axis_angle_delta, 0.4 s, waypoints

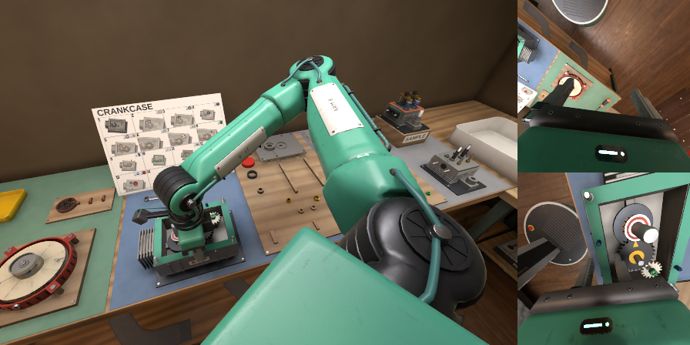R 408 -179 83, -1 0 -100, 85 -52 -1, 38. L 465 317 428, 0 0 -100, 0 100 0, 110. Base. Head -49 42. Camera 109 -62 598, 49 -56 -67, -75 -66 0

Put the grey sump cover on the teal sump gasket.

right position: 0.0 0.0 0.0; rotation: -0.83 -0.56 0.00 0.5; gripper: 6.0
left position: 0.0 0.0 0.0; rotation: 0.42 -0.91 -0.04 0.1
base: 0.0 0.0 0.0
head: 0.2 0.0
